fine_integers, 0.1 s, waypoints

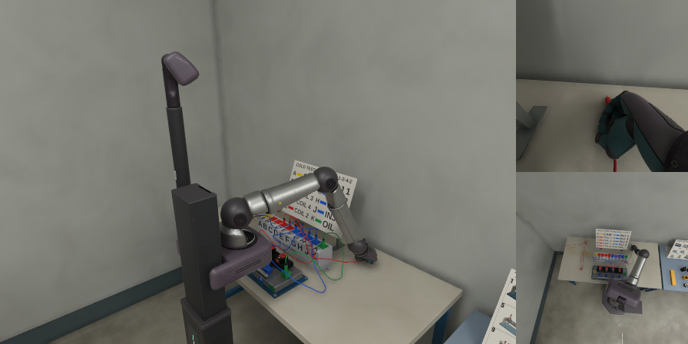R 675 -107 -4, 16 47 -87, 95 -32 0, 0, tips 17 39 106, 19 51 108, 7 44 68, -10 41 61, -22 40 55. Base. Camera -483 -868 903, 57 76 -32, 79 -61 -4
67461,-10730,-352,-22564,-16167,-6059,0,1714,3910,10590,1940,5073,10772,676,4417,6793,-970,4110,6107,-2163,3981,5522,0,0,0

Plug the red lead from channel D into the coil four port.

67058,-14696,-428,-22564,-16160,-6059,0,1729,4069,10501,1999,4879,10657,674,4424,6794,-977,4125,6151,-2137,3981,5517,53,63,-5
